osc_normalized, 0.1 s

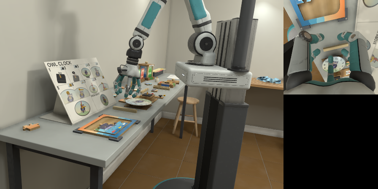R 430 37 119, 15 2 -99, 8 -100 -1, 68, tips 0 -42 147, 40 -13 147, 25 34 147, -25 34 147, -40 -13 147. Base. Camera 403 1184 388, -5 -97 -23, -100 3 6

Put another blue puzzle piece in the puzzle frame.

[-0.047, -0.142, -0.004, -0.020, 0.029, 0.069, 0.13, 0.000, 0.000, 0.000, 0.000, 0.000, 0.000, 0.000, 0.000, 0.000, 0.000, 0.000, 0.000, 0.000, 0.000, 0.000, 0.000, 0.000, 0.000]
